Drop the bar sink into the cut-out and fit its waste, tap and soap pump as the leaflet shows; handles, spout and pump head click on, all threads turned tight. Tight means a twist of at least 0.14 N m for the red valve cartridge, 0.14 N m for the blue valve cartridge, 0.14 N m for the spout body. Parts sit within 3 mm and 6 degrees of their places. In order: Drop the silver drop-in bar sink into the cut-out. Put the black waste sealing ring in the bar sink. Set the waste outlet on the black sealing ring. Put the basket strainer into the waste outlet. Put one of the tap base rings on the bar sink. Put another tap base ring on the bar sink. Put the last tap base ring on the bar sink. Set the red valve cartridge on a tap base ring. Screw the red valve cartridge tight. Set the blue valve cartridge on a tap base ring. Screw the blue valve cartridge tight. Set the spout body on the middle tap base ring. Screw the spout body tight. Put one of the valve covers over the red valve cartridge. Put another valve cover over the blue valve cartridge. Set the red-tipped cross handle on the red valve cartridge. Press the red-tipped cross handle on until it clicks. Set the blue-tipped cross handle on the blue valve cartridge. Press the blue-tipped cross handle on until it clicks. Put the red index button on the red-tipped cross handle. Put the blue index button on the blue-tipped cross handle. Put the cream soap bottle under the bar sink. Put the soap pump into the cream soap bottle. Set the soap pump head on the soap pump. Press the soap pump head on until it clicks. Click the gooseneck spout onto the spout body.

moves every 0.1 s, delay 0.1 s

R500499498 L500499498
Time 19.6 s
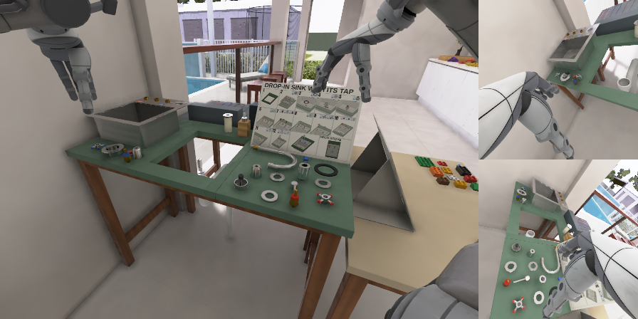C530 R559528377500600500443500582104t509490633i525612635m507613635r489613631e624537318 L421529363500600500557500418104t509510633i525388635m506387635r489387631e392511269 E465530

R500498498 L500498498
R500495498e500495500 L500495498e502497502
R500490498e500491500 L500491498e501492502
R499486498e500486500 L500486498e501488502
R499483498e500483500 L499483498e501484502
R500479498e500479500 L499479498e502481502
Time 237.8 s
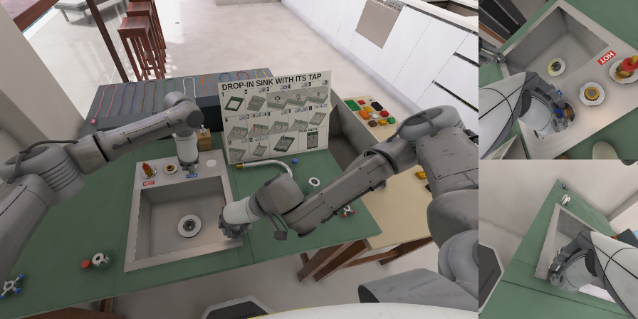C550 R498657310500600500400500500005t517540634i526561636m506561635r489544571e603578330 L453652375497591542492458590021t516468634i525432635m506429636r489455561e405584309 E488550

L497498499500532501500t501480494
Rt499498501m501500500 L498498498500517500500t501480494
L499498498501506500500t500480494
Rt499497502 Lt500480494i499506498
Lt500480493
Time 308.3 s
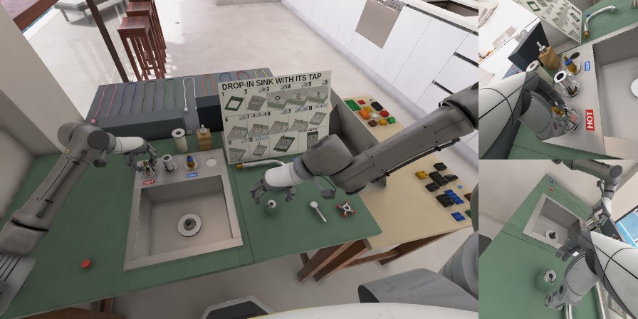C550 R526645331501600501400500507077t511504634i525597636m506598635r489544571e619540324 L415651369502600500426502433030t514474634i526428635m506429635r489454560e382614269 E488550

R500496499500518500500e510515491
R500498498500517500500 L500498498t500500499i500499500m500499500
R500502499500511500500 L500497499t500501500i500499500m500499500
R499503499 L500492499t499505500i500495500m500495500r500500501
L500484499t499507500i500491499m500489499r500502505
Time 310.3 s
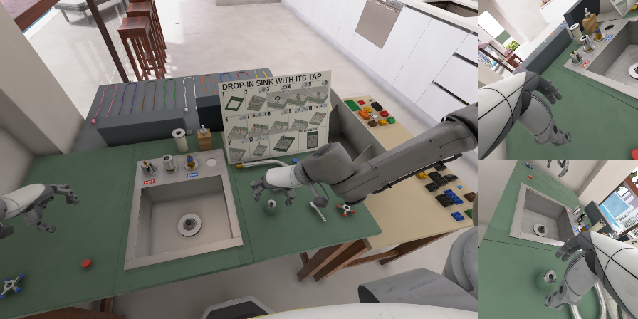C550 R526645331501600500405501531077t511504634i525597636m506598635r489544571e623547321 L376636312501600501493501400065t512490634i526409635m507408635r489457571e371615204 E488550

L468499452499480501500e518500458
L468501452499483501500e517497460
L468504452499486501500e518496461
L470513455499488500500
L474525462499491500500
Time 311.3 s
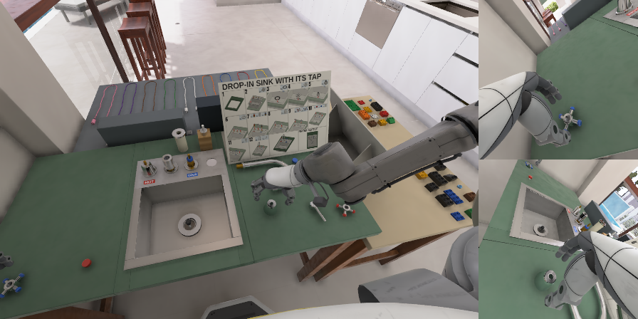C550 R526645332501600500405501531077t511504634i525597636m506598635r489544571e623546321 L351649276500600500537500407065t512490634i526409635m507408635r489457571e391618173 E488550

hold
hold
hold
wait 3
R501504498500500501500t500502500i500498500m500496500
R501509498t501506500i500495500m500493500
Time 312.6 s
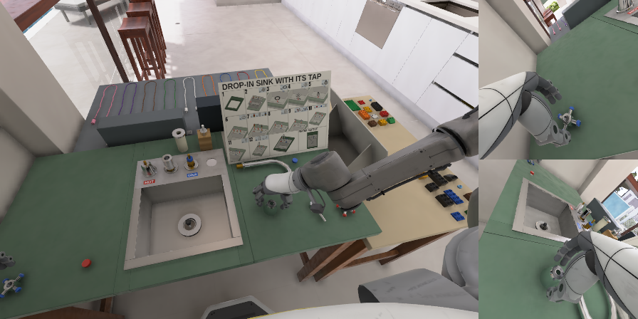C550 R526653331500600500405500531051t513517634i525585636m506583635r489544571e623553321 L351649276500600500537500407065t512490634i526409635m507408635r489457571e392618173 E488550

Rt501509500i500489500m500489500
Rt502509500i500494500m500495500
Rt501508500i500494500m500495500
Rt500502499i500497499m500498499
Rt500508498i500494498m500494498r500500498
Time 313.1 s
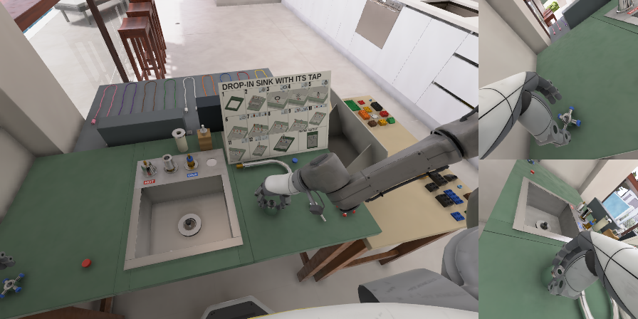C550 R526654331500600500405500531032t514526635i525574636m506574636r489544571e623555321 L351650276500600500537500407065t512490634i526409635m507408635r489457571e392618173 E488550

Rt501515495i499491497m500492496r500500497
Rt501517496i499493498r500500497
Rt501512497i499494499m500494498r500500497
Rt501512498r500500497
Rt501512498r500500497
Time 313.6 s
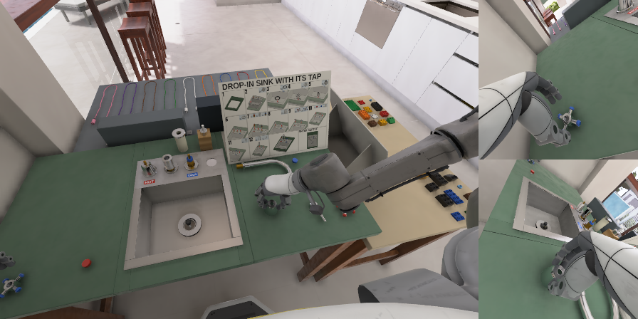C550 R526654331500600500405500531031t515526634i526573635m506573635r489544567e623555321 L351649276500600500537500407065t512490634i526409635m507408635r489457571e392618173 E488550

Rt501512498r500501497
Rt501512497r500501497
R500493500501501501500t501512497r500501497
R498486501501502501500t501512497r500501497
R488479507500504500500t501512498
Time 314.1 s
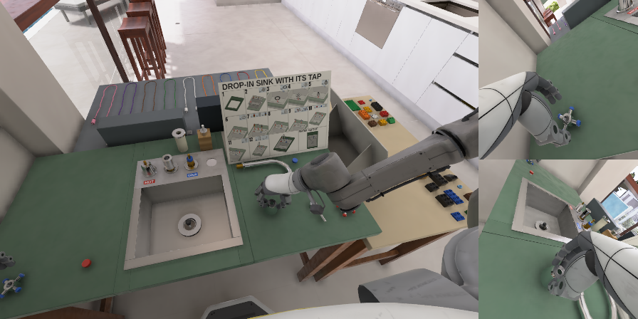C550 R526652331499600501405499532031t514526634i526572636m507573635r489545562e624555321 L351650276500600500537500407065t512490634i526409635m507408635r489457571e392618173 E488550

R476475515500507500500t501512498r500501498
R465477521500511500500t501514497i499492498m500493498r500501499e472490525
R459481525500515500500t501516497m500492498
R457483527500520499500t501514497m500493498
R457484526500524500500t501516497m500492498
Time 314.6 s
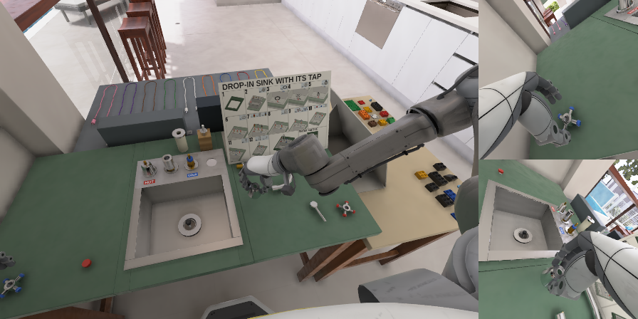C550 R510641342500600500413500549030t514526634i526572636m507572635r489546560e613550330 L352650276499600500537500407065t512490634i526409635m507408635r489457571e392618173 E488550

R457485526501528500500t501517496i499491498m500491497
R458485527501531500500t501517496e445507526
R457485527501533500500t501517496
R456485527501534500500t501517496
R457485527501532499500t501517496
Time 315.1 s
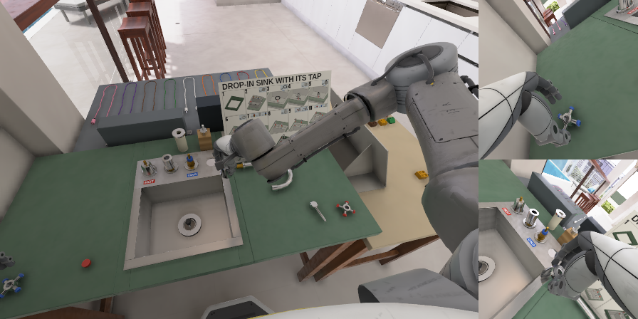C550 R487634356500600499451501587030t514526634i526572636m507572635r489546560e587553344 L352649276499600500537500407065t512490634i526409635m507408635r489457571e392618173 E488550

R457484527501529499500t501517496e437500511
R458485527501524500500t502517496e438496507
R458486527501520500500t502517496
R457490527501516500500t502517496
R459497526501512500500t502517496
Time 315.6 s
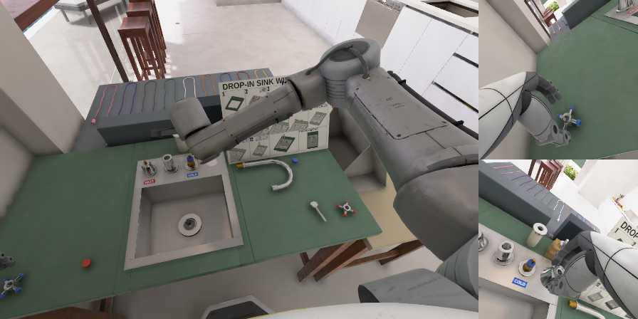C550 R464627371501600499495502600030t514526634i526572636m507572635r489546560e555553349 L352650276499600500537500407065t512490634i526409635m507408635r489457571e392618173 E488550

R474518518501508500500t502517496
R489535508t502517496e480526494
R499535502501501501500t502517496e489521496
R502525501t502517496e495516497
R502512499t502517496
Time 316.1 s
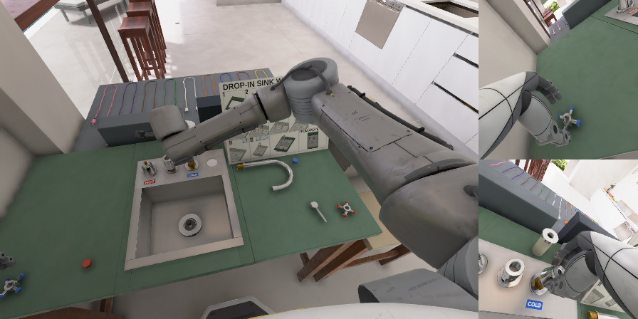C550 R454638377501600499505501600030t514526634i526572636m507572635r489546560e539560346 L352650276500600500537500407065t512490634i526409635m507408635r489457571e393618172 E488550

R502503499t502512497i498494498m500494497
R502500499501500500500t502512497
Rt502512497m500494498
R501500500
R501503500
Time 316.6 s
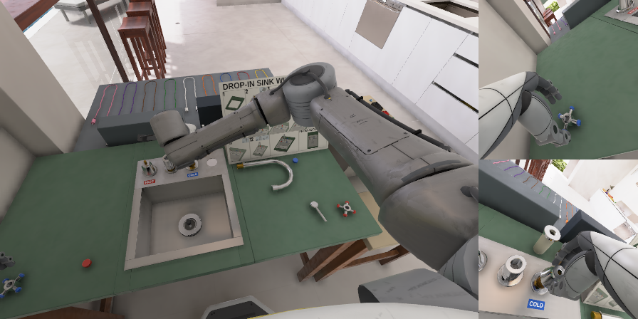C550 R454640377501600500505500600031t514525634i525572635m507572635r489546560e539563346 L352649276500600500537500407065t512490634i526409635m507408635r489457571e392618173 E488550

R502508500501500501500
R502511500 L501499499
R501513499
R501514499
R501514499
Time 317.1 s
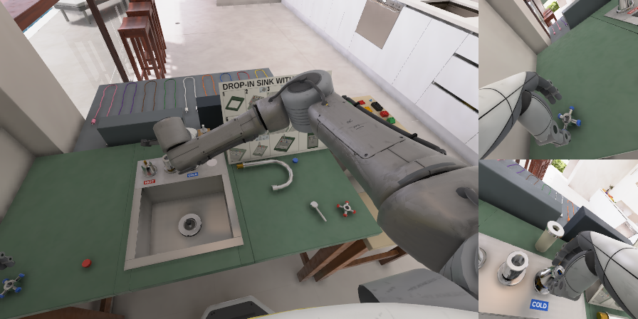C550 R454646378500600500505500600031t514525634i525572635m507572635r489546560e539567345 L352649276500600500537500407065t512490634i526409635m507408635r489457571e392618173 E488550

R501511499
R501507499
R502503499
hold
hold
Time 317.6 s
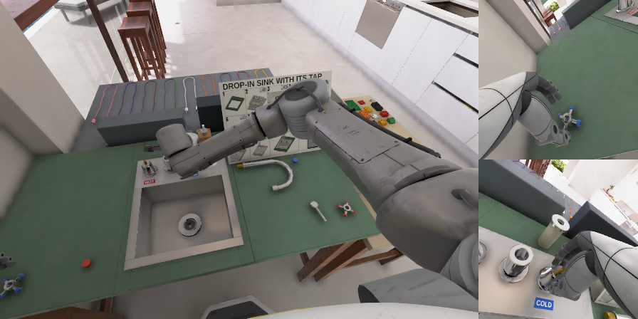C550 R455651378500600501505499600031t514525634i525572635m507572635r489546560e538570344 L352650276500600500537500407065t512490634i526409635m507408635r489457571e392618173 E488550

hold
hold
R501499500
Re497497500
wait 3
Rt502509498i500495499m500495498
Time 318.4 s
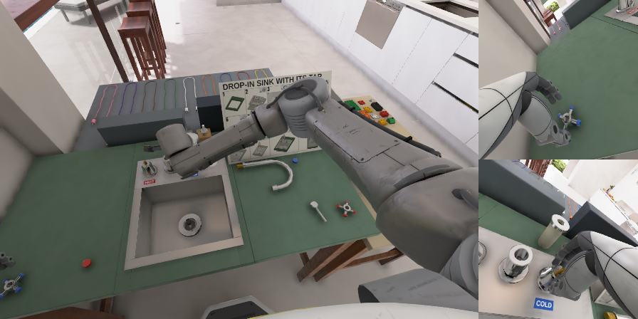C550 R454651378500600501505499600031t514525634i525572635m507572635r489546560e538570345 L352650276500600500537500407065t512490634i526409635m507408635r489457571e393618173 E488550

Rt500503500i500498500m500498500
Rt500499500i500501500m500501500
hold
R502497499i500501500m500501500
R502494499t500499500i500501500m500501500
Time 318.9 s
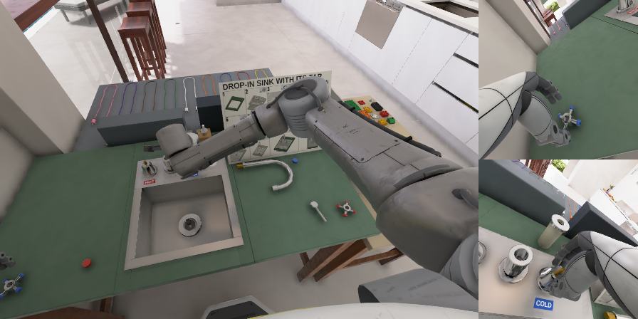C550 R455651378500600501505499600034t514523634i526574635m507574635r489546560e538570345 L352650276500600500537500407065t512490634i526409635m507408635r489457571e393618173 E488550

R501487500t500497500i500503500m500503500
R503480499t499493500i500508500m500508500r500499503
R515474494t499491500i500511500m500511500r500499506
R530473489500499500500t498490500i500512500m500512500r500499506e530480508
R544482485500498500500t499491500i500511500m500511500r500499506e541483507
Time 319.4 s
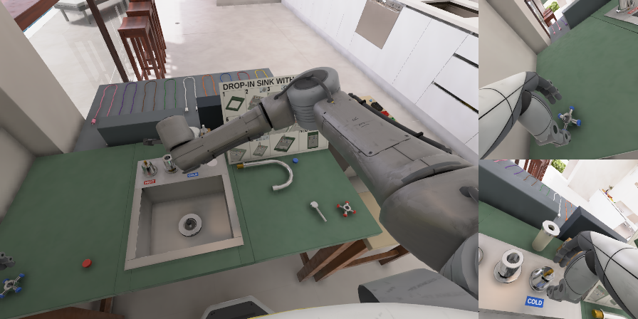C550 R459642376500600501505499600051t513516634i526583636m507583636r489545564e542565346 L352650276500600500537500407065t512490634i526409635m507408635r489457571e393618173 E488550

R551493482499498500500t499495500i500507500r500499505e546489504
R554500481499497499500t500498500r500498504
R555502481499497499500r500499503
R556502480499496500500
R556502480499495500500e554496490
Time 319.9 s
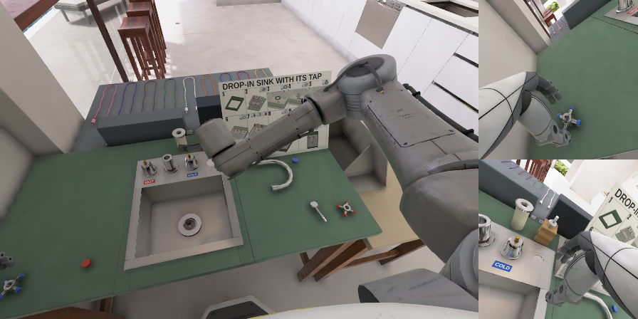C550 R485639367500600501500499600066t512510634i526592636m507592636r489543571e567560348 L352649276500600500537500407065t512490634i526409635m507408635r489457571e392618173 E488550

R555502480499495499500e552491488
R555502480499494499500e553491484
R555503480499493500500e555492479
R555502480499493500500
R555502480499494500500
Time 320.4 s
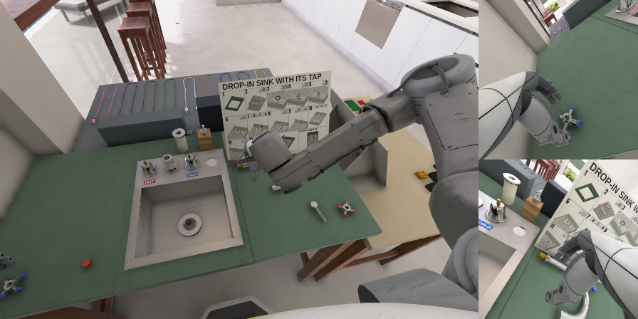C550 R513640357500600501488499599066t512510634i526592636m507592635r489543571e596557340 L352650276500600500537500407065t512490634i526409635m507408635r489457571e392618173 E488550

R554502481500493499500
R553502481500493499500e550485463
R554502481499494500500e548483459
R554502480499494500500e546482453
R554501480499495500500e541479451
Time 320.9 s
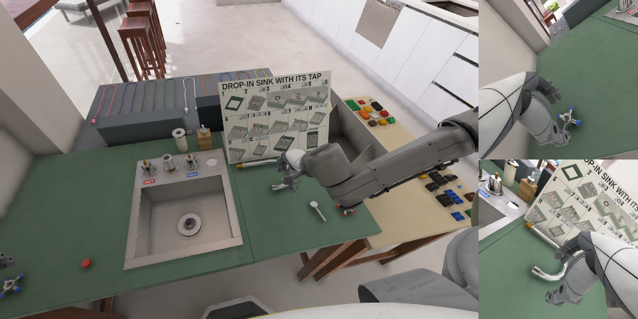C550 R542641347500600500477500597066t512510634i526592636m507592635r489543571e624551320 L351649276500600500537501407065t512490634i526409635m507408635r489457571e392618173 E488550

R554501481500495500500e536477449
R553501481500496500500
R554502481499497500500
R553503481499497500500
R551507482
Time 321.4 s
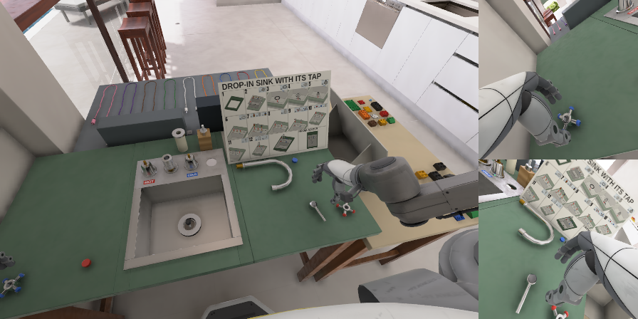C550 R570642338501600500469500595066t512510634i526592636m507592635r489543571e643539293 L351649276500600500537501407065t512490634i526409635m507408635r489457571e391618173 E488550

R547512483500498500500
R531516489
R515518494
R504512498
hold
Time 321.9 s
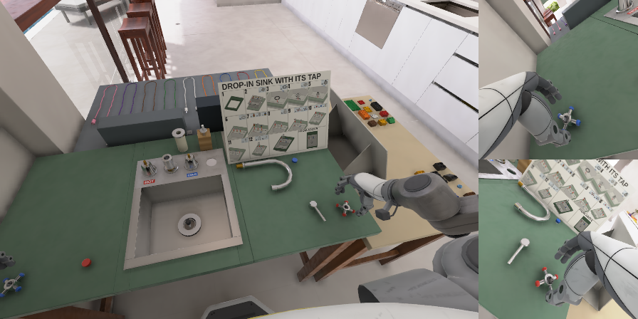C550 R587649332501600500466500594066t512510634i526592636m507592636r489543571e647534280 L351649277499600500537501407065t512490634i526409635m507408635r489457571e391618173 E488550

hold
hold
hold
hold
R499499500
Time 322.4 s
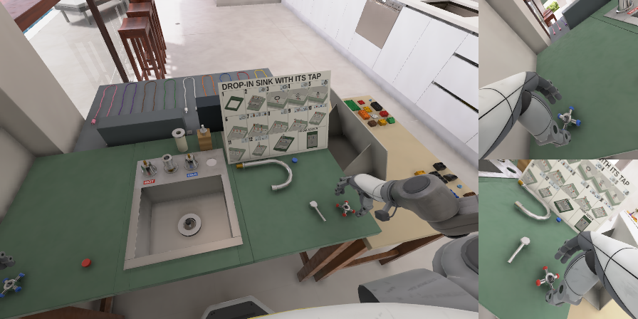C550 R587650332501600500467500594066t512510634i526592636m507592635r489543571e647534281 L351649277499600500537501407065t512490634i526409635m507408635r489457571e391618173 E488550

hold
R499499499
hold
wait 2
R500506499t501504500i500497500m500496500
R501513498t501507500i500493500m500493500
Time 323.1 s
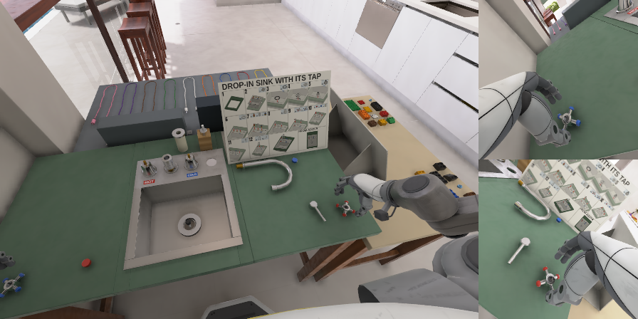C550 R587650332501600500467500594066t512510634i526592636m507592635r489543571e647535281 L351649277499600500537500407065t512490634i526409635m507408635r489457571e391618173 E488550

R501516498t502510500i500490500m500490500
R500514499t502511500i500489500m500489500
R500509499t502510500i500489500m500489500e498506508
Rt502509500i500489500m500489500
R500499499t501509500m500489500
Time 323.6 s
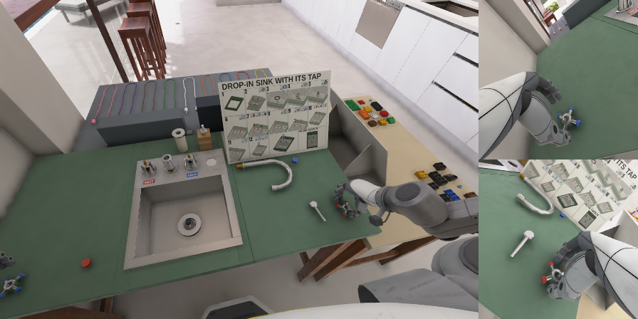C550 R587657331501600500467500594040t514522634i526578636m507578636r489543571e646540285 L351649277499600500537500407065t512490634i526409635m507408635r489457571e391618173 E488550

Rt501509501i500494500m500494500
Rt500500499i500498499m500499499
Rt500505498i499495499m499498498r500500498
Rt501511496i499493498m499494497r500500497
Rt501514496r500500497
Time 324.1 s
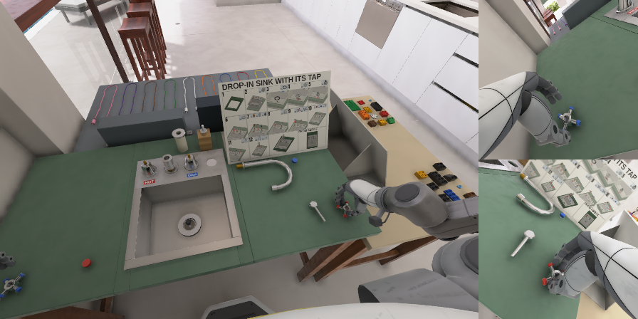C550 R587657331501600500467500594029t515526634i526572635m507572635r489543571e646540285 L351650277499600500537500407065t512490634i526409635m507408635r489457571e391618173 E488550

Rt501514497i499493498m500493498r500500497
Rt501514497i499492498m500493498r500500497
R500498499t501513497r500500497
R500492499t501513497r500500497
R497486501500499501500t500513497r500501497
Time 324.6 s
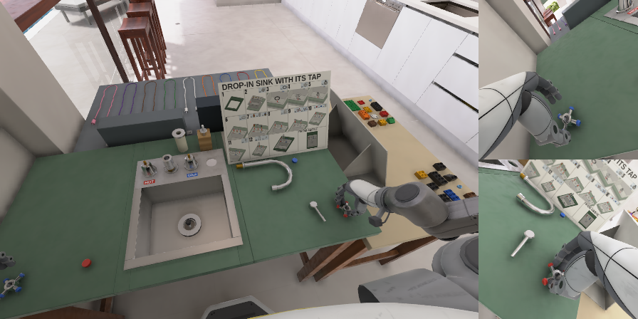C550 R587657331501600500467500594026t515528634i525570635m507571635r489544566e646540285 L351650277499600500537500407065t512490634i526409635m507408635r489457571e391618173 E488550

R484481507t500514497i500493498r500501497
R470479514500498500500t500514497r500501497
R459484520t500514497r500501498
R453490522500497500500t500514497r500501498
R451493523500497500500t500514497r500502499e481514542
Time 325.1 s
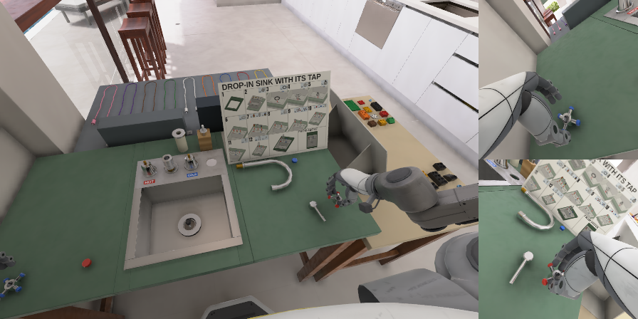C550 R576649337500600500464500593026t515528634i526570635m507571635r489545561e644539289 L351650277499600500537501407065t512490634i526409635m507408635r489457571e391618174 E488550

R451493523501496500500t500514497i499494499e477512544
R452493523501496500500t500514497e475509543
R452493522501496500500t500514497
R451493523500495500500t500514497i499493498
R451493523500494500500t500514497
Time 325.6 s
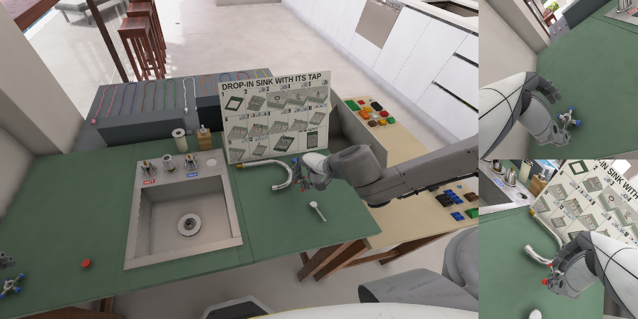C550 R550645350500600500458500591026t515528634i526570636m507571635r489547560e632545311 L351649276499600500537500407065t512490634i526409635m507408635r489457571e392618173 E488550

R452493523501493500500t500514497
R452493521501493500500t500514496e462501534
R451493520501493500500t500514496e460498533
R450493519501492500500t500514496e457496531
R450493517501492500500t500514497
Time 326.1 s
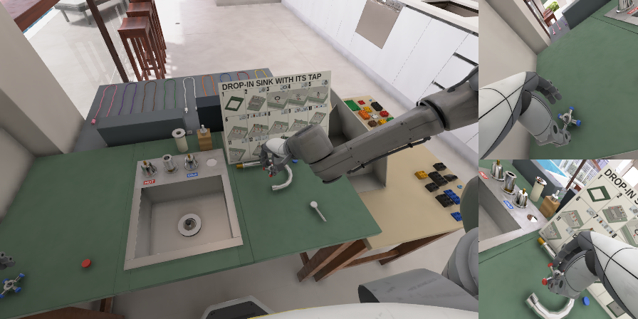C550 R524642362501600499447501585026t515528634i525570636m507571635r489547560e613546330 L351649276499600500537500407065t512490634i526409635m507408635r489457571e392618173 E488550

R450492515501492500500t500514497
R449493513500491501500t500513497
R449492512500491501500t500514496e455494519
R449493510501492500500t500514496e454494517
R448493509501492500500t500514496e453496514
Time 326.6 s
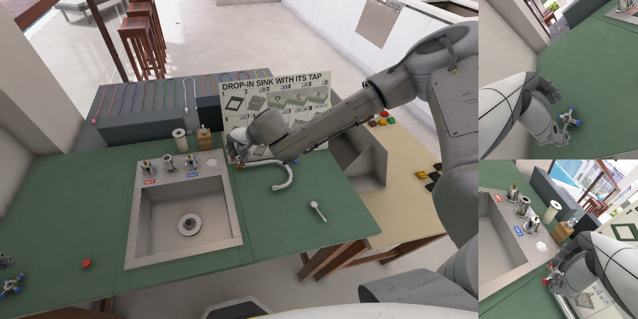C550 R497639370501600499434501575026t515528634i525570636m507571635r489547560e590544343 L352650276499600500537500407065t512490634i526409635m507408635r489457571e392618173 E488550

R448492506500493501500t500513497e452495512 Le499500502
R447491504500493501500t500513497e451493509
R448492502501493501500t500513497e451494506 L501499499500500500500
R449493499501494500500t500514497e451496503
R448492497501494500500t500514497e452497501
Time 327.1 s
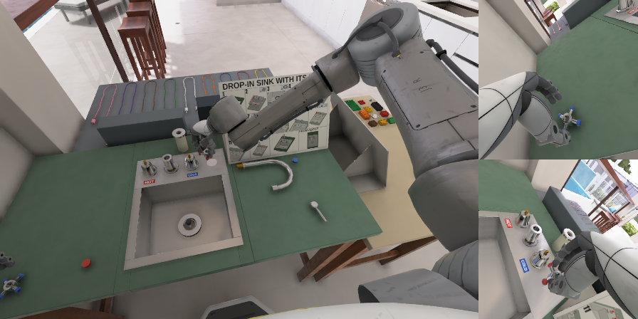C550 R468636374501600500424501565026t515528634i525570636m507571635r489547560e563539348 L352649276500600500537500407065t512490634i526409635m507408635r489457571e392618173 E488550

R447491495501495501500t500514497i500494498e449496498
R448492494501496501500t500514497e449497495
R449493494500496500500t499514497e450499492 L502499499
R448491494500497501500t499514497e449498489
R448493494501497501500t499514497e447498485
